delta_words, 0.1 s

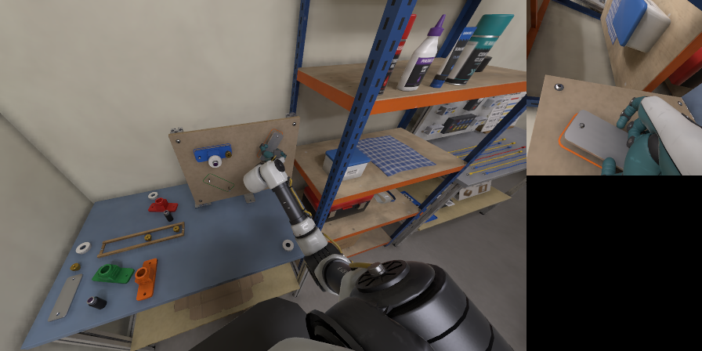R 32 406 627, -22 -13 97, 83 50 25, 27, tips 17 19 107, 17 77 109, 6 45 63, -10 43 56, -22 42 51. Base. Head -30 42. Camera 1544, 0 67 74, 100 0 0

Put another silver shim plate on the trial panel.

R left 1 away 6 tipaway 0 close 15t501515495i502482493m500500500r500500500l500500500 B500500500
